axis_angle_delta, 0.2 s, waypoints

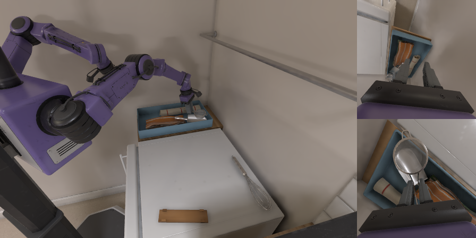R 671 -338 104, 11 -14 -98, -99 2 -11, 17. L 432 -53 298, 42 -2 -91, 59 77 25, 36. Base. Camera -139 -676 644, 73 38 -57, 45 -89 -2

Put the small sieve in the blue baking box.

right position: 0.7 0.3 -0.7; rotation: 0.08 -0.06 1.00 11.6; gripper: 1.4
left position: 0.0 0.0 0.0
base: 0.0 0.0 0.0
